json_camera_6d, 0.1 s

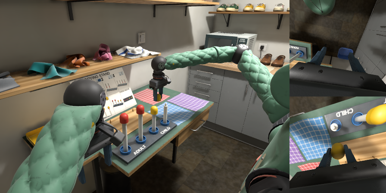R 79 8 1115, 0 91 42, -67 31 -67, 38. L -132 194 496, 0 91 42, -68 31 -67, 71. Base. Camera 645, 0 -91 -42
{"right": {"position": [0.079, 0.008, 1.115], "rotation": [0.739, 0.283, -0.611, -0.673, 0.311, -0.671], "gripper": 0.038}, "left": {"position": [-0.132, 0.194, 0.496], "rotation": [0.737, 0.284, -0.613, -0.676, 0.308, -0.669], "gripper": 0.071}, "base": [0.000, 0.000, 0.000]}

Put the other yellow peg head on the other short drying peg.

{"right": {"position": [0.093, 0.001, 1.094], "rotation": [0.740, 0.280, -0.612, -0.673, 0.310, -0.671], "gripper": 0.029}, "left": {"position": [-0.132, 0.194, 0.496], "rotation": [0.737, 0.284, -0.613, -0.676, 0.308, -0.669], "gripper": 0.071}, "base": [0.000, 0.000, 0.000]}
